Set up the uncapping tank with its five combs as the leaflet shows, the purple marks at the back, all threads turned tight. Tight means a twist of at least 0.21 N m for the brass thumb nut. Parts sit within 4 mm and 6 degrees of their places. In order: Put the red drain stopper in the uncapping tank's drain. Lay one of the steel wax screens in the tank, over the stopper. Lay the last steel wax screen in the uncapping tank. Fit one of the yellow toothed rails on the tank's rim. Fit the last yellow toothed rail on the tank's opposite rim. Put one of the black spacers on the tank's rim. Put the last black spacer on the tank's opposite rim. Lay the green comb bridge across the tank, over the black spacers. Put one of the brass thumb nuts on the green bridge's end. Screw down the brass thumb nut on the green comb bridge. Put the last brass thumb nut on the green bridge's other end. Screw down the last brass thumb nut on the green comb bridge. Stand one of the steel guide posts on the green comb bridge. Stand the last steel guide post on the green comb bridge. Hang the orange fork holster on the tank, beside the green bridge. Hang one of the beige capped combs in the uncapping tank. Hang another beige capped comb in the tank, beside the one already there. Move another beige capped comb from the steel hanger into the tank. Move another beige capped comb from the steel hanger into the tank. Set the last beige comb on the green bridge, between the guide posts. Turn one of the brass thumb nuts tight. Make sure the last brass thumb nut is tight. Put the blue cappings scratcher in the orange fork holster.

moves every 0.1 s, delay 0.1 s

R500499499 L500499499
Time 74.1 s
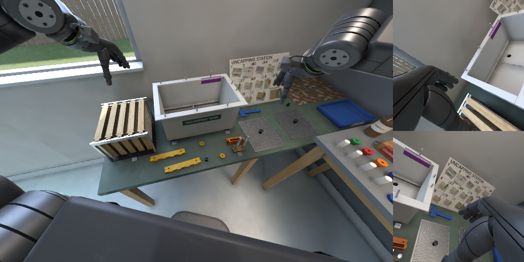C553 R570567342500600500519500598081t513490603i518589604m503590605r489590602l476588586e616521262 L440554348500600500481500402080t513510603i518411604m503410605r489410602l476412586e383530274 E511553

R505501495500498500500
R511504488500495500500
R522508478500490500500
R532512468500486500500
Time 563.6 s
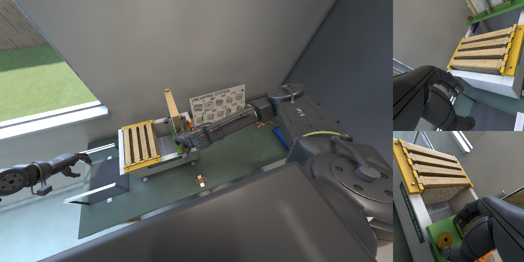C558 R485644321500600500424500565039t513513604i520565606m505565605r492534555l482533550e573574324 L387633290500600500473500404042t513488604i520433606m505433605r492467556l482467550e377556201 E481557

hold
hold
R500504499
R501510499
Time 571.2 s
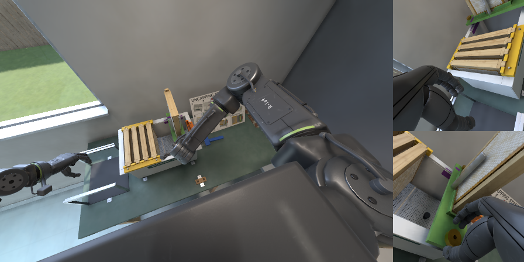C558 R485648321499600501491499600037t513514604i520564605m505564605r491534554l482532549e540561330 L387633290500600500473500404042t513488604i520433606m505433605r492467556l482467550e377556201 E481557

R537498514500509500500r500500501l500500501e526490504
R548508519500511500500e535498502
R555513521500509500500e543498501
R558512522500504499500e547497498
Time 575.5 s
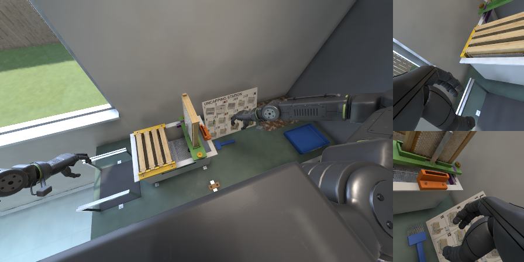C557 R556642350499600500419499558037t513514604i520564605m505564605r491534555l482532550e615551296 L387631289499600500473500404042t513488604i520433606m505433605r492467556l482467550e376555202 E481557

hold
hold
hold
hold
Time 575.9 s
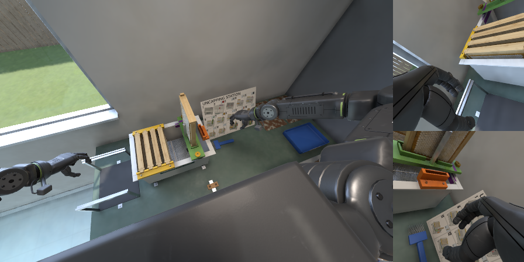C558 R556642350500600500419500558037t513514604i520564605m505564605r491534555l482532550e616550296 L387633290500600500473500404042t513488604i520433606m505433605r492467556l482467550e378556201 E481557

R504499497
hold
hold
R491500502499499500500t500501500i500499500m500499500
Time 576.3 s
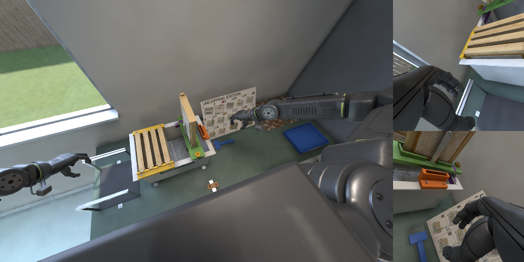C557 R555642350500600500419500558037t513514604i520564605m505564605r491534555l482532550e614550297 L386632290500600500473500404042t513488604i520433606m505433605r492467556l482467550e376556202 E481557

R482501505498497500500t500505500i500495500m500495500e489500516 Le500500500
R471502510497495499500e480503526 Le500500501
R462502516495493499500t500504500i500495500m500495500e472507533
R455502524494492499500t500503500i500498500e466513536
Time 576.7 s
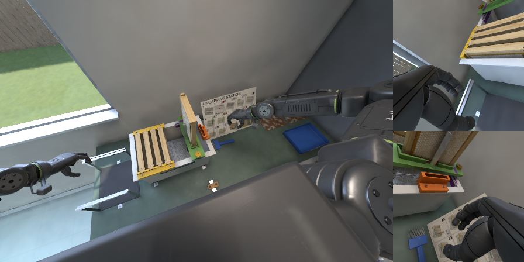C558 R549643352501600497416502555029t513518604i520559605m505560605r491534555l482532550e609551305 L386632290500600500473500404042t513488604i520433606m505433605r492467556l482467550e377556202 E481557

R452501530494491499500t500506499i500497499m500497499e462518536
R451500533494491500500t499500500i500499500m500499500e457519535
R451499533494491500500t500505499i500497499m500497499e452517534
R450499530494491500500t501514497i499493499m500493498r500500498l501501498
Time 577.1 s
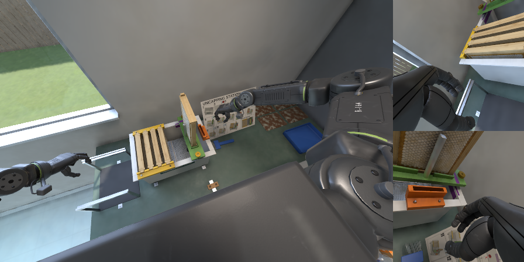C558 R532644363503599489411508545023t513521604i520557605m505557605r491534555l482532550e594558318 L386633290500600500473500404042t513488604i520433606m505433605r492467556l482467550e377556201 E481557

R448499525494490500500t500501500i500500501m500499500r500499500l501500500
R445499515494490499500t500495501i500504501m500504501r500500501l500500501
R442499506494490499500
R442499497494490499500m500503501e444510516
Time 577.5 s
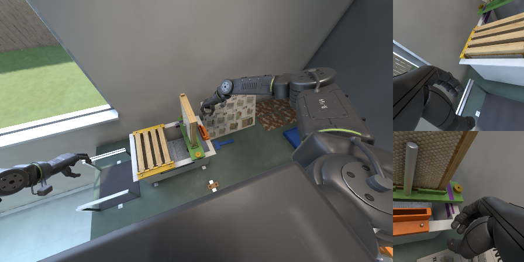C558 R513644371505598481406512532020t513524604i520556605m505556605r491534555l482533550e574564326 L387633290500600500473500404042t513488604i520433606m505433605r492467556l482467550e377556201 E481557

R444498491494491500500e447507512
R452490490494491500500e455503508
R463484491494492499500
R479490494496494499500
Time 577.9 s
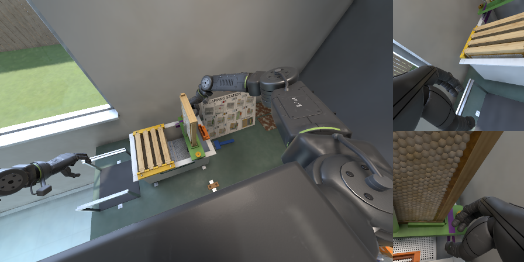C558 R493642368509596473403515520024t513521604i520558605m505558605r491534556l482533550e558564329 L387632289500600500473500404042t513488604i520433606m505433605r492467556l482467550e377555201 E481557

R492500496
R499505498
hold
hold
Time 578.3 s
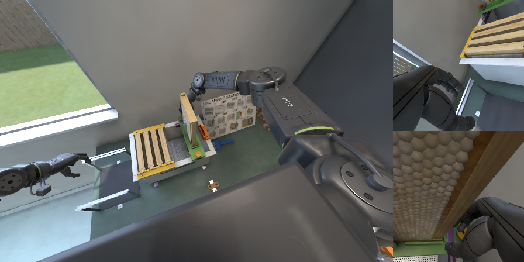C558 R489641367511595471403516516024t513521604i520558605m505558605r491534556l482533550e555565330 L387632289500600500473500404042t513488604i520433606m505433605r492467556l482467550e377555201 E481557

hold
R503503499499499501500
R504506498
R505507497
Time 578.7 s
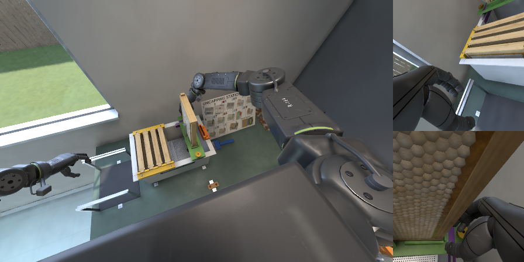C558 R490642367511595471402516515024t513521604i520558605m505558605r491534556l482533550e554567329 L387632290500600500473500404042t513488604i520433606m505433605r492467556l482467550e377555201 E481557

R505504496
R504502494
R504500494
R503499494
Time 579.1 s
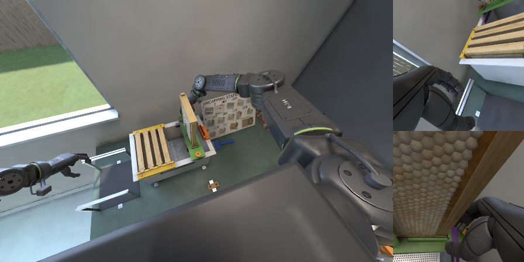C558 R491643366510595470402515515024t513521604i520558605m505558605r491534556l482533550e556567329 L387632289500600500473500404042t513488604i520433606m505433605r492467556l482467550e377555201 E481557

R503499494
Ri500499500
hold
Ri501499500
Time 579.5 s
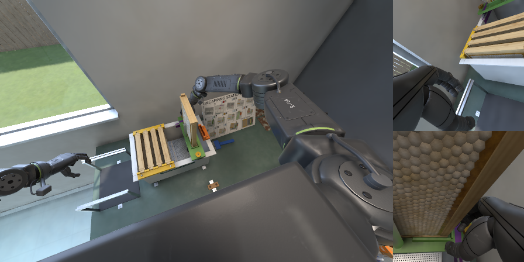C558 R491643364510595470402515515025t513521604i519558605m505558605r491534556l482533550e558566329 L387632289500600500473500404042t513488604i520433606m505433605r492467556l482467550e377555201 E481557

Ri501499500
R501500501
R500500504
R499499506i500499500
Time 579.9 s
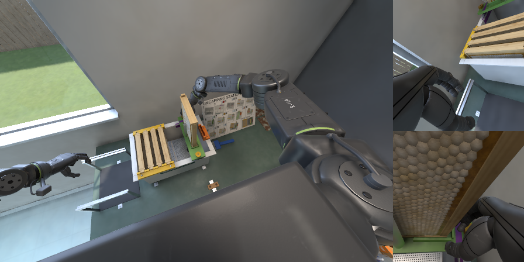C558 R491643365510595470402515515024t513521604i520558605m505558605r491534556l482533550e557567329 L387632289500600500473500404042t513488604i520433606m505433605r492467556l482467550e377555201 E481557

R499499506
hold
hold
R501499500i500501500
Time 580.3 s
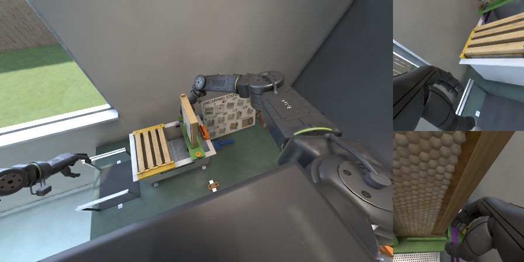C558 R491643367510595470402515515024t513521604i520557605m505558605r491534556l482533550e555568329 L387632290500600500473500404042t513488604i520433606m505433605r492467556l482467550e377555201 E481557

R501499499
hold
R501498499 L501498499
R501490499 L501491499
R503480500 L501481499
R512470503502502500500e516479503 L502467499
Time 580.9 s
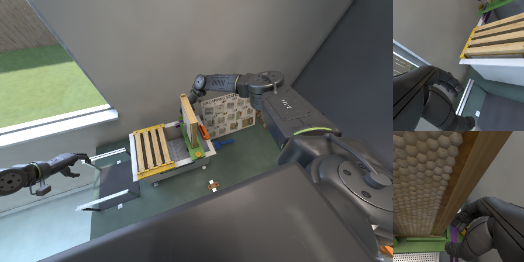C558 R490642367510595470402515515025t513521604i520558605m505558605r491534556l482533550e556566329 L387631289500600500473500404042t513488604i520433606m505433605r492467556l482467550e377554200 E481557

R524464507503504500500e527474501 L502455499
R537461512504506501500e535472499 L501448499
R546461515505507501500 L501448499
R550461518506508501500 L501458499
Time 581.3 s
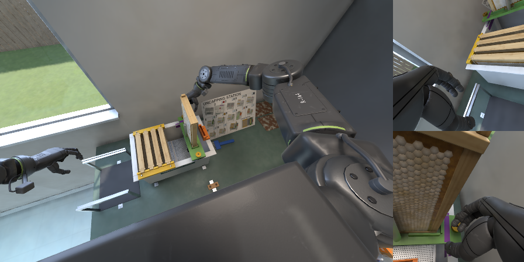C558 R499630370509596474403514520025t513521604i520558605m505558605r491534556l482533550e568556329 L387616289500600500473500404042t513488604i520433606m505433605r492467556l482467550e378548196 E481557

R552461518506509501500 L502470499
R552462517506509501500 L501484499
R553464515506509500500e538482484 Le501500501
R557471508506509500500e540483479 L500498499
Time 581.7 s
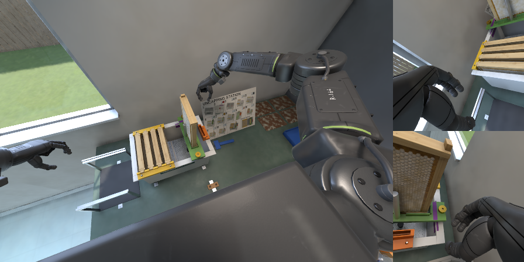C558 R517616377505598481406511532025t513521604i520558605m505558605r491534556l482533550e584549324 L386606289500600500473500404042t513488604i520433606m505433605r492467556l482467550e378546195 E481557

R561478500506509500500
R563487488506509501500
R561493478507509501500
R553495463507509500500
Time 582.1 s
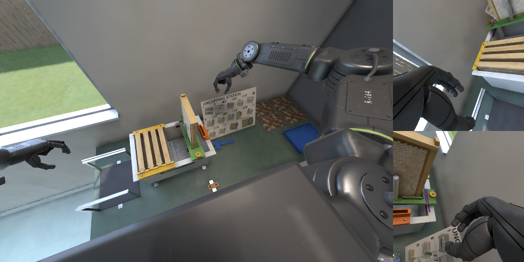C558 R538609377502599489410507543025t513521604i520558605m505558605r491534556l482533550e602547312 L386605289500600500473500404042t513488604i520433606m505433605r492467556l482467550e379546195 E481557

R542494452506509500500
R529493444506508501500
R519493444505507501500
R512493453504506500500
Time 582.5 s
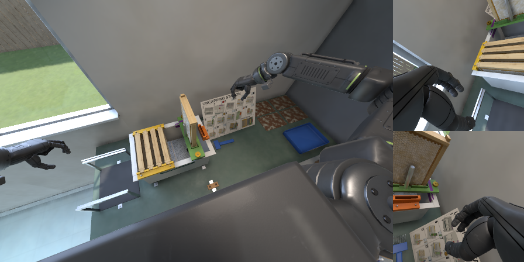C558 R552607361500600497416502554025t513521604i520558605m505558605r491534556l482533550e618550291 L386605290500600500473500404042t513488604i520433606m505433605r492467556l482467550e378546195 E481557

R508495466502504500500
R504498481501502500500
R502499492 L500500500500499500500
hold
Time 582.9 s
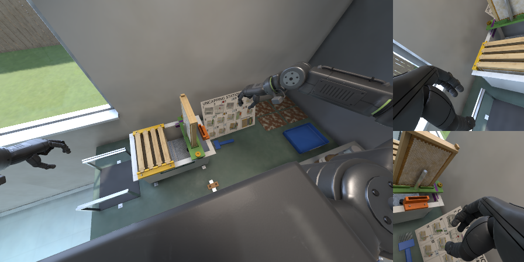C557 R555605351500600501418500558025t513521604i520558605m505558605r491534556l482533550e622552282 L386605290500600500473500404042t513488604i520433606m505433605r492467556l482467550e378546196 E481557

hold
hold
hold
hold
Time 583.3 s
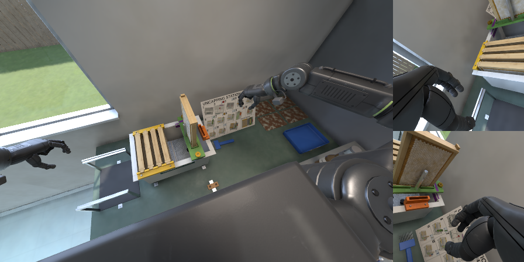C558 R556605350500600501418500558025t513521604i520558605m505558605r491534556l482533550e622552281 L386605290500600500474500403042t513488604i520433606m505433605r492467556l482467550e378546195 E481557

hold
hold
hold
L500499499 B496498500
B486492500
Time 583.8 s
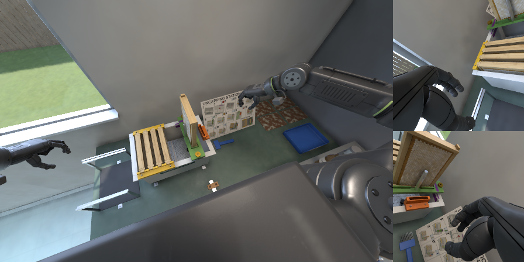C558 R555605350500600500418500558025t513521604i520558605m505558605r491534556l482533550e623552281 L386605290500600500474500403042t513488604i520433606m505433605r492467556l482467550e378546195 E481557

B473483500
B462476500
B457473500
B458474500
